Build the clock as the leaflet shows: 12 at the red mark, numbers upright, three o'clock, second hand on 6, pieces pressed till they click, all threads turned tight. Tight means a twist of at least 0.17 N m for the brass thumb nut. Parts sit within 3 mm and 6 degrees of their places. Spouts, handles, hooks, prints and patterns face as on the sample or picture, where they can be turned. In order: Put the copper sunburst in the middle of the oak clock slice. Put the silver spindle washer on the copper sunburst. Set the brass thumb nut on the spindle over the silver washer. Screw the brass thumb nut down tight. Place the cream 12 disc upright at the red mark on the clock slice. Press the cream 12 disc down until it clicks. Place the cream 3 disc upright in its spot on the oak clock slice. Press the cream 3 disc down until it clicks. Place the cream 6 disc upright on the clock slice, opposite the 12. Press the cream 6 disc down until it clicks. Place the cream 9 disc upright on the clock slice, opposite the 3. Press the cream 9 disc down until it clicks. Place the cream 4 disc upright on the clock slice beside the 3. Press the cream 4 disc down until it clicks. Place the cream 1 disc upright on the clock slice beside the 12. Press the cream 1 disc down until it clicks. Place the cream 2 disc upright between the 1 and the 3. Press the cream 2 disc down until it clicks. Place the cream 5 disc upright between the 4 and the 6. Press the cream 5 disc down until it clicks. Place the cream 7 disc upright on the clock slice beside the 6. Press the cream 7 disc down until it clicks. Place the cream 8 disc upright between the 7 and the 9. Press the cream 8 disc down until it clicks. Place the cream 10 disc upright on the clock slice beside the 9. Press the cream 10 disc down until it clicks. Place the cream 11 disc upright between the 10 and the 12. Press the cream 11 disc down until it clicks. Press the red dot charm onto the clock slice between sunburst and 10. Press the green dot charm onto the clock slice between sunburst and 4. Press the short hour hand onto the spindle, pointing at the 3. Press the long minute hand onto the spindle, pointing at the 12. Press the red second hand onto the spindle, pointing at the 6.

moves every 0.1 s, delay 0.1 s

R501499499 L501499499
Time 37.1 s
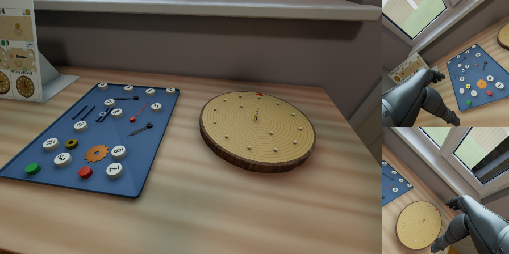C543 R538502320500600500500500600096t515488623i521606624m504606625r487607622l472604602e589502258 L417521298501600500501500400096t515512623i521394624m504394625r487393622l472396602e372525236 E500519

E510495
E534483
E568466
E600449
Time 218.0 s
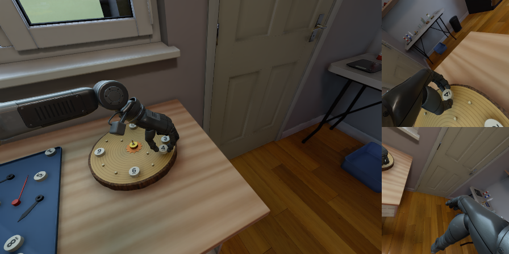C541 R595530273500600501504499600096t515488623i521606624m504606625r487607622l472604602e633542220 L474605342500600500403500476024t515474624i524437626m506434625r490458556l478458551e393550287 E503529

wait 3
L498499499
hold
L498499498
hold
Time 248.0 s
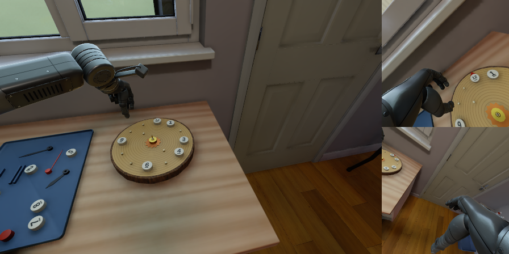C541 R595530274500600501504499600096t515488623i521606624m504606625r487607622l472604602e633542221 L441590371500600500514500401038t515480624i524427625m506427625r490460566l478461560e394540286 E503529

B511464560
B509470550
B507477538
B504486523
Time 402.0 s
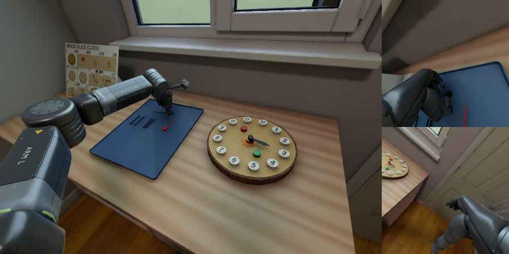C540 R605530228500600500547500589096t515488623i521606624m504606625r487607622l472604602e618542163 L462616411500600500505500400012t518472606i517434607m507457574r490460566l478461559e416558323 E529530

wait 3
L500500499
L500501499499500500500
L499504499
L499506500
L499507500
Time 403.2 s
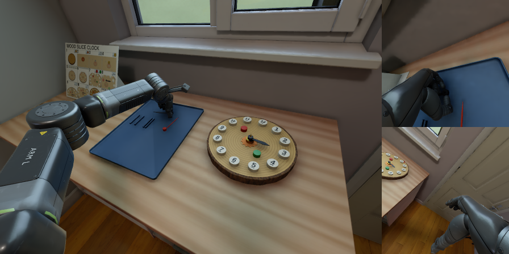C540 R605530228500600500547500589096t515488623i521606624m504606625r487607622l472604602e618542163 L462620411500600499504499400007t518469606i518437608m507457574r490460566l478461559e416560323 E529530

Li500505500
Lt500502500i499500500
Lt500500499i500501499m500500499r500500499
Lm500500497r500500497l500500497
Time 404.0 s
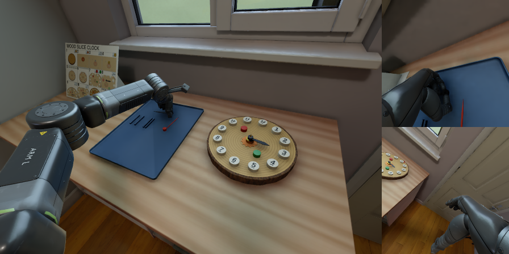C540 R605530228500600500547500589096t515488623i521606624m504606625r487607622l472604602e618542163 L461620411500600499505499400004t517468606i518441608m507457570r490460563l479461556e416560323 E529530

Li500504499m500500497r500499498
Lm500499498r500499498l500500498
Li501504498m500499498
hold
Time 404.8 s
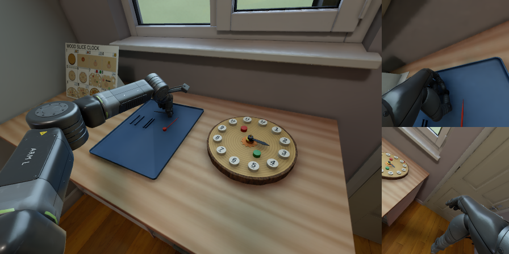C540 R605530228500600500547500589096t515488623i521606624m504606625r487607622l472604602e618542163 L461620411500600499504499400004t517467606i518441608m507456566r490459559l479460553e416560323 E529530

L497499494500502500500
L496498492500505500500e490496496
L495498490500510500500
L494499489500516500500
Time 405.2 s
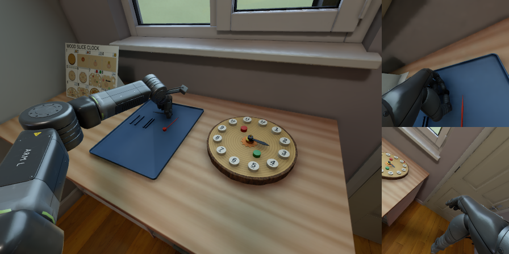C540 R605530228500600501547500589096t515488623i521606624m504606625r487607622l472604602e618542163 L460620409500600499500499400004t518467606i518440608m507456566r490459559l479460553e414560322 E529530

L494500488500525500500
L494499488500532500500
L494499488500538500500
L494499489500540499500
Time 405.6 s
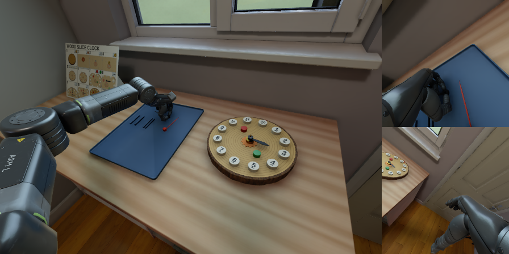C540 R606530228500600501547500589096t515488623i521606624m504606625r487607622l472604602e618542163 L458620403499600499456499410004t518467606i518440608m507456566r490459559l479460553e405561317 E529530

L495499490500540499500
L496499490500542500500
L497499491500543500500e518507509
L498499493500538500500
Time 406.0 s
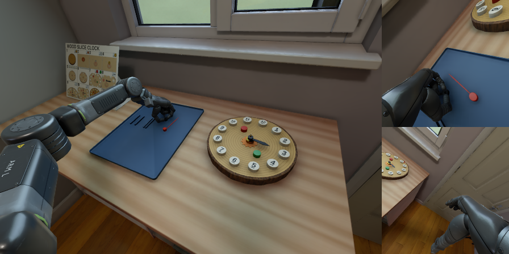C540 R606530228500600501547500589096t515488623i521606624m504606625r487607622l472604602e618542163 L457620400499600499418499443004t517467606i518440608m507456566r490459559l479460553e405564317 E529530

L499498494501530499500
L499499495501519500500
L498499497500510500500i500503498r500499500
L499498499t500499500i500501500
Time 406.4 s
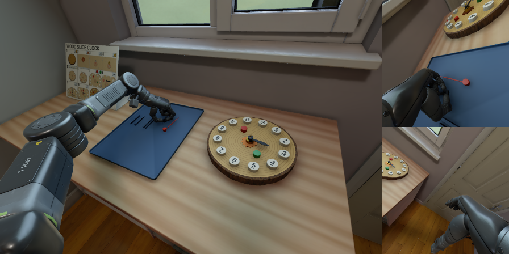C540 R606530228500600500547500589096t515488623i521606624m504606625r487607622l472604602e618542163 L456620398500600500403500476004t517467606i518440608m507456566r490459559l479460553e413566321 E529530

Lt500501500i500499500r500501500
L500498500r500501500
L499497499t500502500i500498500
L499496499t500503500i500498500
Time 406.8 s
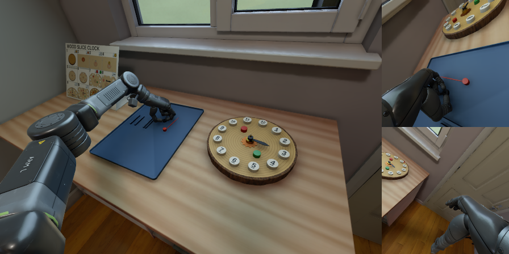C540 R606530228500600500547500589096t515488623i521606624m504606625r487607622l472604602e618542163 L456620398500600500403500478006t517469606i518439608m507456566r490460559l479460553e414566322 E529530

L499496499t500505501i500495500
L500497499t500503500i499495500m500501504r500500502l500501502
Lm500500506l501502503
Lm499500506l500501505
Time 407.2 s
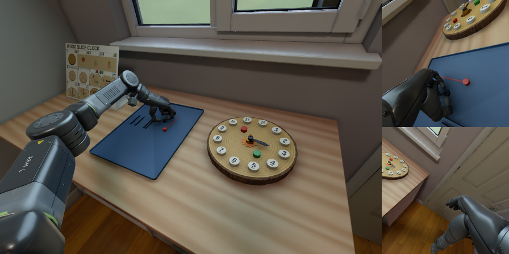C540 R606530228500600500547500589096t515488623i521606624m504606625r487607622l472604602e618542163 L456619398500600500403500477012t517473607i518434608m507457568r490460560l478460554e414566322 E529530

Lm499500504r500500502
Lr500500502
L500498499m500500502r500500502l501500502
L500497499r500500502
L500495499500498500500r500500502
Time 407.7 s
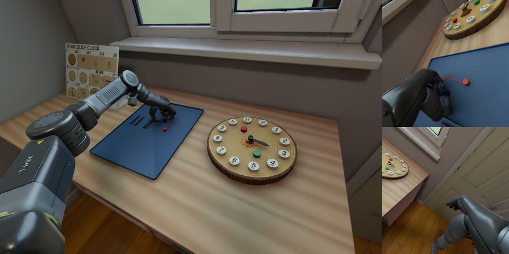C540 R606530228500600500547500589096t515488623i521606624m504606625r487607622l472604602e618542163 L456619398500600500403500477013t517473607i517433608m506457574r490460563l479461559e414566322 E529530

L500492499500494500500r500500502
L499492499500486500500
L499494499500476500500
L499496499500468500500
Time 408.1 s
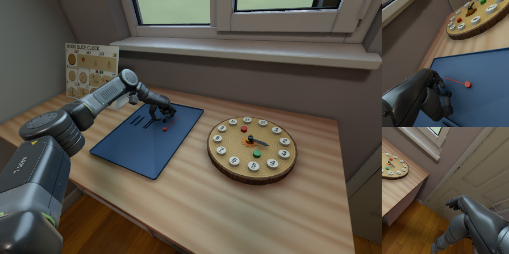C540 R605530228500600500547500589096t515488623i521606624m504606625r487607622l472604602e618542163 L456617398500600500405499468013t517473607i517433608m506457574r490460565l479461560e410565320 E529530

L500496499501464500500e474488486
L500497498501461500500
L501497498500461500500
L501497499500461499500
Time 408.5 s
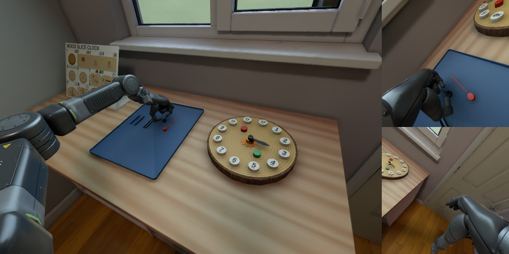C540 R605530228500600500547500589096t515488623i521606624m504606625r487607622l472604602e618542163 L456616398499600500437499423013t517473607i517433608m506457574r490460566l479461560e399560314 E529530

L500498499500460499500
L499498499500459500500
L500497499500457500500e514494509
L500497499500456500500
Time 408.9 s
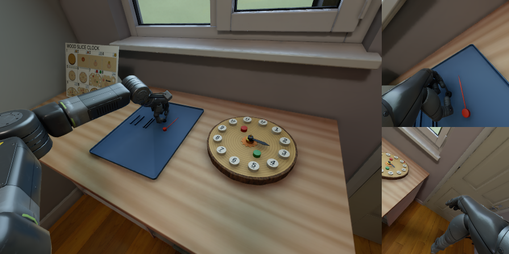C540 R605530228500600500547500589096t515488623i521606624m504606625r487607622l472604602e618542163 L456615397500600499488499401013t517473607i517433608m506457574r490460566l479461560e401558315 E529530

L500498499500456500500
L500499499500456501500
L500499499500455501500e537497517
L499499499500455500500
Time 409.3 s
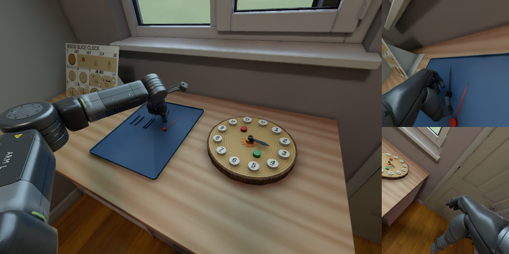C540 R606530228500600500547500589096t515488623i521606624m504606625r487607622l472604602e618542163 L456615397500600499541499409013t517473607i517433608m506457574r490460566l479461560e409557320 E529530

L499498499500455500500
L500499498500456500500
L500499498500459500500
L500499498499463500500
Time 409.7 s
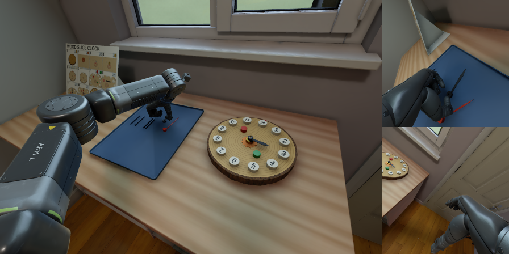C540 R606531228500600500547500589096t515488623i521606624m504606625r487607622l472604602e618543163 L456615397501600500591500458013t517473607i517433608m506457574r490460566l479461560e429559327 E529530

L500499498499471500500
L500500498500479500500
L499502499500488501500
L499503500
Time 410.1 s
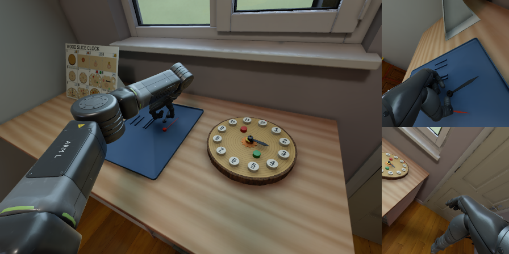C540 R605531228500600500547500589096t515488623i521606624m504606625r487607622l472604602e618543163 L456615397501600500600499492013t517473607i517433608m506457574r490460566l479461560e439560328 E529530

L499502500500499500500
hold
hold
hold
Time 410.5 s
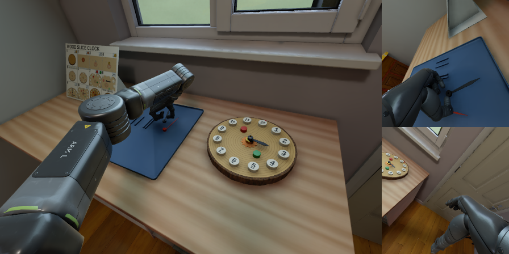C540 R605530228500600501547500589096t515488623i521606624m504606625r487607622l472604602e618543163 L456616397500600500600500497013t517473607i517433608m506457574r490460566l479461560e441561328 E529530

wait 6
L498500499
L498501499
L498504500
L499506500
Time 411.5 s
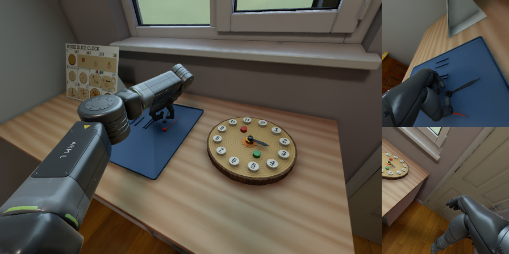C540 R605530228500600501547500589096t515488623i521606624m504606625r487607622l472604602e618543163 L455617397500600500600500497013t517473607i517433608m506457574r490460566l479461560e441561328 E529530

L499508499e500501500
L499507499
L499504500
L499502499
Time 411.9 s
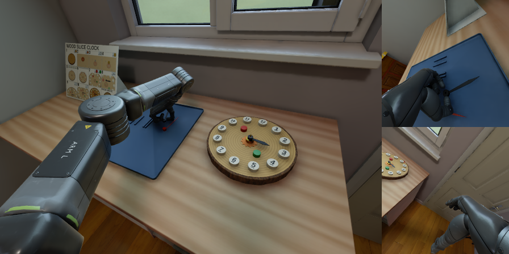C540 R605530228500600500547500589096t515488623i521606624m504606625r487607622l472604602e618542163 L455620397500600500600500497013t517473607i517433608m506457574r490460566l479461560e441562328 E529530

hold
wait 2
Lt500495500i501505500
hold
Li501505500
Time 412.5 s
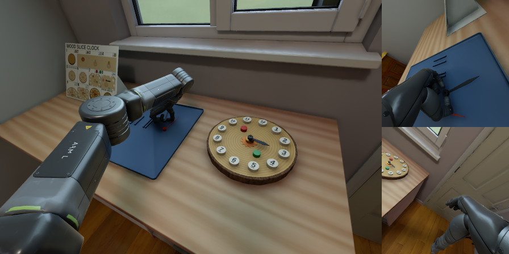C540 R605530228500600501547500589096t515488623i521606624m504606625r487607622l472604602e618542163 L455620397500600500600500497012t517472607i517434608m506457574r490460566l479461560e441562328 E529530

Li500505500
L500499500t500499500i500505500
Lt500502499i500501499
Lt500500498i500502498m500500498r500500499l500499499
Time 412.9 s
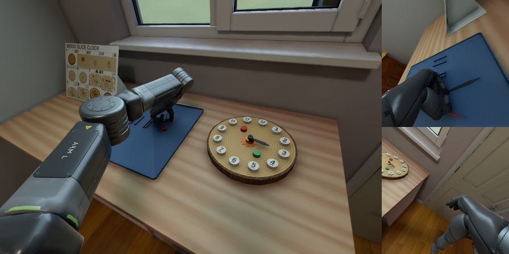C540 R605530228500600501547500589096t515488623i521606624m504606625r487607622l472604602e618542163 L455620397500600500600500497006t517468607i518439609m506456574r490460566l479461560e441562328 E529530

Lt501496497i501504497m500500497r500500497l500500497
Lm500500497l501500497
Lt501495499i501505499m500500497r500500497l501500497
Lt500496499m500500497r500500497l501499497
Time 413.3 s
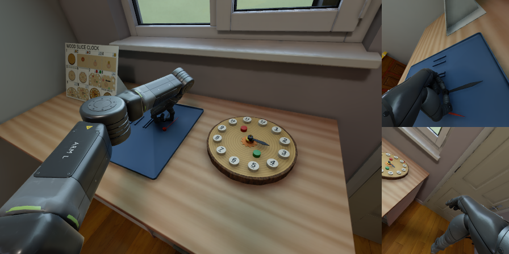C540 R605530228500600500547500589096t515488623i521606624m504606625r487607622l472604602e618542163 L455620397500600500600500497004t518468605i518440607m506456572r490460563l479461557e441562328 E529530

Lm500500497
Lt500495498i501506497m500500497r500500497l500500498
Li501506497m500500497r500500497l500500498
hold
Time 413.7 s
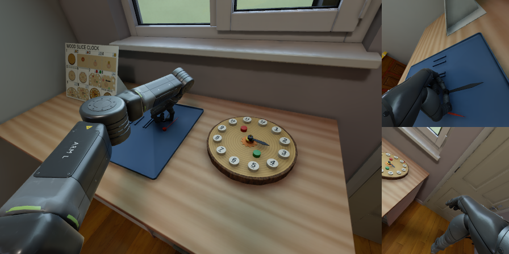C540 R605530228500600501547500589096t515488623i521606624m504606625r487607622l472604602e618542163 L455620397500600500600500497004t518467606i518440608m506456568r491460560l479460554e441562328 E529530

Lm500500497r499499498l500499498
hold
hold
L499498499t501493497i501508496m500499498r500499499l500499499
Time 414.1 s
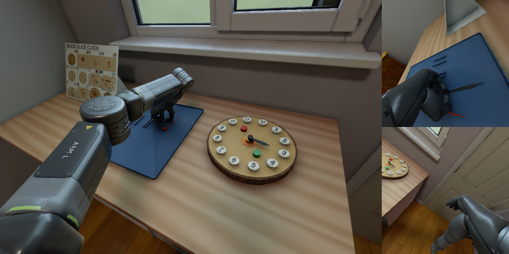C540 R605530228500600501547500589096t515488623i521606624m504606625r487607622l472604602e618542163 L455620397500600500600500497004t517467606i518440608m506456564r490459557l479460552e441562328 E529530

L499494499i501509496
L500486499t501492496r500498499
L502477498501501500500
L513469491501502500500
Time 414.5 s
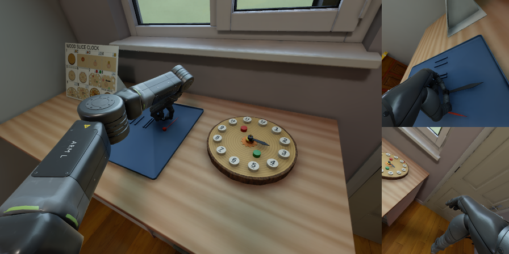C540 R605530228500600500547500589096t515488623i521606624m504606625r487607622l472604602e618542163 L455616396500600500600500496004t518467606i518441608m506455563r490457556l478459551e440560328 E529530

L526466484500503500500
L541468476500505500500e508483500
L550474470500506500500e515479500
L557480467499507500500e522474497
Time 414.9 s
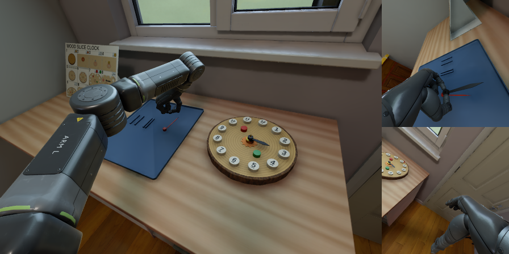C540 R605530228500600500547500589096t515488623i521606624m504606625r487607622l472604602e618542163 L468604390500600501600500491004t518467606i518441608m506455563r490457556l478459551e441555328 E529530

L558485466499507500500e531470496
L558489465499508500500e535468493
L558491465500507500500e538470489
L558493465500507500500e542481489
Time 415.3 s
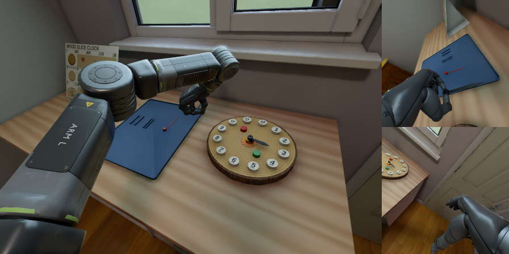C540 R605530228500600500547500589096t515488623i521606624m504606625r487607622l472604602e618542163 L492599376500600500598500480004t518467606i518441608m506455563r490457556l478459551e451543327 E529530

L559495465500507499500e545486487
L558499466499508499500e546492485
L557500467499507499500
L553502468499507500500
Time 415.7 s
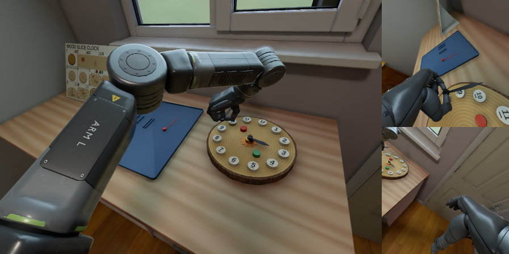C540 R605530228500600501547500588096t515488623i521606624m504606625r487607622l472604602e618542163 L517598362500600500595500470004t518467606i518441608m506455563r490457556l478459551e469536321 E529530

L545505472500506500500i502510495
L531509481500504499500
L518513489500503499500
L507511496
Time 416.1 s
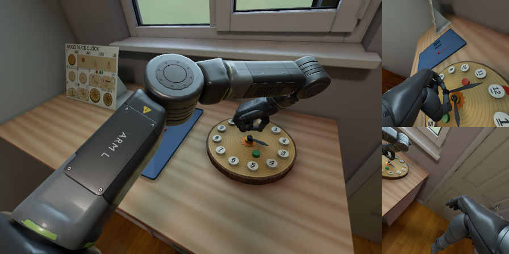C540 R605530228500600501547500588096t515488623i521606624m504606625r487607622l472604602e617542164 L534601353500600500593500464004t518467606i518441608m506455563r490457556l478459551e484540316 E529530

L501506498
hold
hold
hold
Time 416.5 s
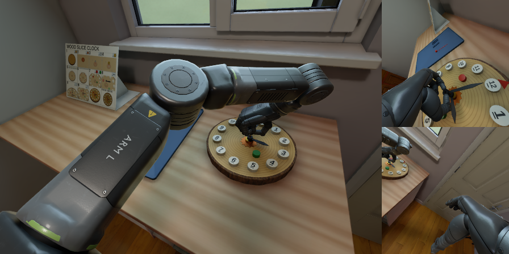C540 R605530228500600501547500589096t515488623i521606624m504606625r487607622l472604602e618542163 L535604352500600500593500463004t518467606i518441608m506455563r490457556l478459551e486542315 E529530

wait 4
L498499500
L498500501
L499501501
L499502500
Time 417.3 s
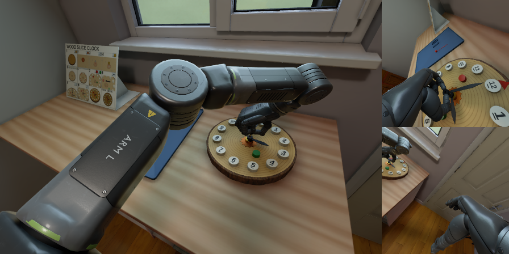C540 R605530228500600501547500589096t515488623i521606624m504606625r487607622l472604602e618542163 L535604352500600500593500463004t518467606i518441608m506455563r490457556l478459551e486542315 E529530

L499503499
L498503499
hold
hold
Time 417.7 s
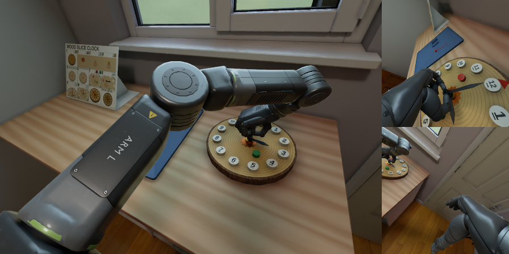C540 R605530228500600501547500589096t515488623i521606624m504606625r487607622l472604602e618542163 L535605352500600500593500463004t518467606i518441608m506455563r490457556l478459551e486543315 E529530

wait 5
L499500499
L499501499
L499502499
L499503499
L499504499
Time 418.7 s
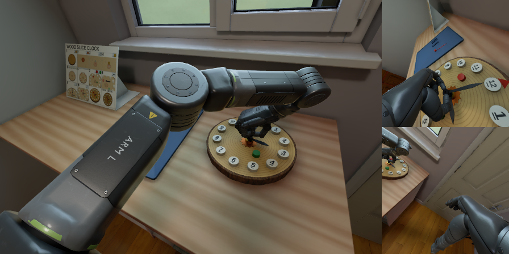C540 R605530228500600501547500589096t515488623i521606624m504606625r487607622l472604602e618542163 L535606352500600500593500463004t518467606i518441608m506455563r490457556l478459551e486544316 E529530

L499503500e503500498
hold
hold
L499499499
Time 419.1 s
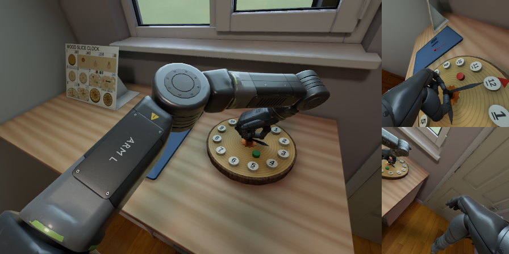C540 R605530228500600501547499589096t515488623i521606624m504606625r487607622l472604602e618542163 L535608352500600500593500463004t518467606i518441608m506455563r490457556l478459551e487544315 E529530

hold
hold
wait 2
Lt501493497i502509495
L499500500t500497499i500504498
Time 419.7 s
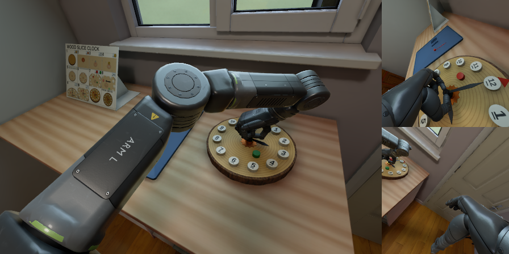C540 R605530228500600501547500589096t515488623i521606624m504606625r487607622l472604602e618542163 L535608352500600500593500463004t518467606i518441608m506455563r490457556l478459551e487544315 E529530

L499499500t500501500i499500500
L499498500i500499500
Lt500502500i500498500
L498497500t500496498i501505497m500501511r500503510l501502508
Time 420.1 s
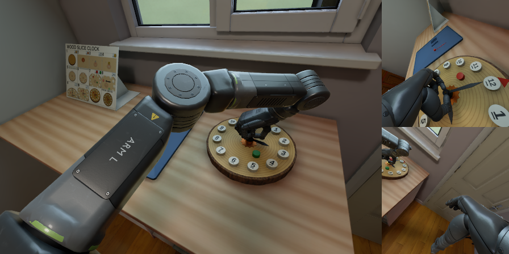C540 R605530228500600501547500589096t515488623i521606624m504606625r487607622l472604602e618542163 L535607352500600500593500463006t517468607i518439609m506455563r490457556l478459551e487544315 E529530

Lt501487494i502513493m500501509r500502508l501502506
Lt502479489i504520488m500500504r500501503l500501503
L499500499t503477487i505521486m500500497r500500497l500500498
Lr500500497
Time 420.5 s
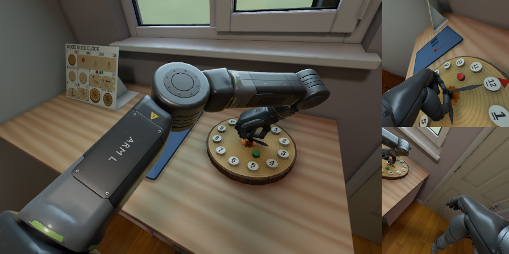C540 R605530228500600501547500589096t515488623i521606624m504606625r487607622l472604602e618542163 L535607352500600500593500463004t517467606i518441608m506456570r490459562l479460556e487543315 E529530

Lt503477486m500500497r500500497l501499498
Lm500500497r500499497l501499498
Lm500500497l500499498
hold
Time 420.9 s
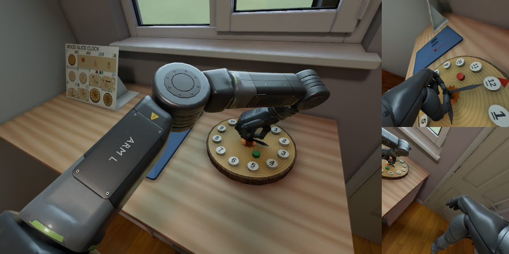C540 R605530228500600501547500589096t515488623i521606624m504606625r487607622l472604602e618542163 L535607352500600500593500463003t517467607i518440609m506456566r490459559l479460553e487543315 E529530

Li505522484m500499498r500499498l500499498
hold
hold
L499500500500498500500m500499499r499499499
L499502500500497500500
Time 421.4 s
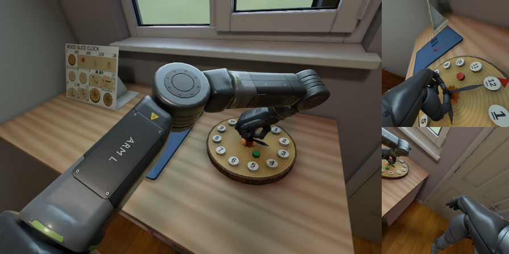C540 R605530228500600501547500589096t515488623i521606624m504606625r487607622l472604602e618542163 L535607352500600500593500463004t517466607i518440609m506456563r490458557l479459551e487543315 E529530

L499503500
L499504500
hold
hold
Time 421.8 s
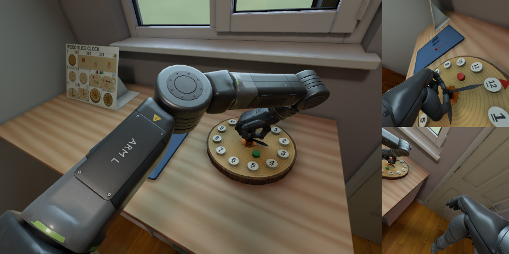C540 R605531228500600501547499589096t515488623i521606624m504606625r487607622l472604602e618542164 L535608353500600500594500465004t517466606i518440609m506455563r490458556l478458551e488545315 E529530

hold
L498505500
L498507500
L499508500
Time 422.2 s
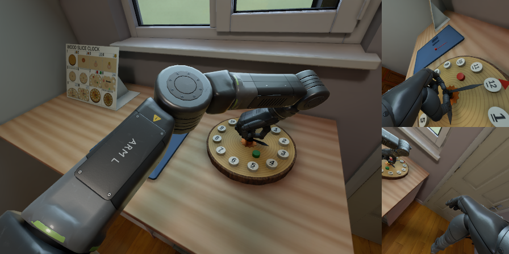C540 R605531228500600501547500588096t515488623i521606624m504606625r487607622l472604602e618542164 L535608353500600500594500465004t517466606i518440609m506455563r490458556l478458551e488545315 E529530

L499509500
hold
hold
hold
